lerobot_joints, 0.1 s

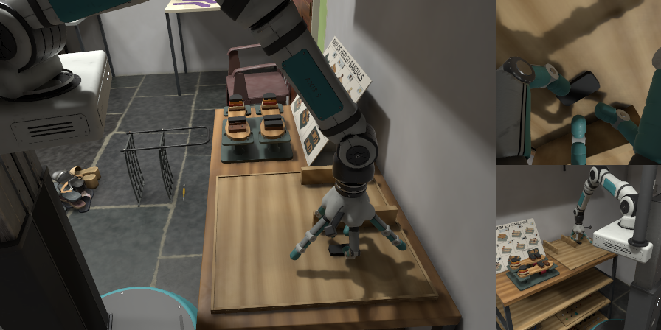R joints 24 65 80 0 35 -104, 612 -241 832, 0 0 -100, 16 99 0, 39, tips 0 -28 133, 113 -36 129, 16 22 133, -16 22 133, -113 -37 129. Torso joints 815. Base. Camera 297 -762 1442, 17 81 -56, 97 -24 -4
{"j1.pos": 23.7, "j2.pos": 65.3, "j3.pos": 79.8, "j4.pos": 0.2, "j5.pos": 34.7, "j6.pos": -104.4, "grip.pos": 25, "thumb_x.pos": 0.0, "thumb_y.pos": -27.8, "thumb_z.pos": 133.0, "index_x.pos": 112.8, "index_y.pos": -36.4, "index_z.pos": 129.0, "middle_x.pos": 16.1, "middle_y.pos": 22.5, "middle_z.pos": 132.7, "ring_x.pos": -16.2, "ring_y.pos": 22.5, "ring_z.pos": 132.7, "little_x.pos": -113.3, "little_y.pos": -36.9, "little_z.pos": 128.7, "t1.pos": 815.1, "forward.pos": 0.0, "left.pos": 0.0, "turn_left.pos": 0.0}

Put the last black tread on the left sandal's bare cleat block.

{"j1.pos": 23.7, "j2.pos": 66.2, "j3.pos": 79.3, "j4.pos": 0.2, "j5.pos": 34.3, "j6.pos": -104.4, "grip.pos": 25, "thumb_x.pos": 0.0, "thumb_y.pos": -27.7, "thumb_z.pos": 133.0, "index_x.pos": 112.4, "index_y.pos": -36.2, "index_z.pos": 129.3, "middle_x.pos": 16.2, "middle_y.pos": 22.6, "middle_z.pos": 132.7, "ring_x.pos": -16.3, "ring_y.pos": 22.5, "ring_z.pos": 133.0, "little_x.pos": -113.2, "little_y.pos": -36.9, "little_z.pos": 128.9, "t1.pos": 815.0, "forward.pos": 0.1, "left.pos": 0.0, "turn_left.pos": 0.0}
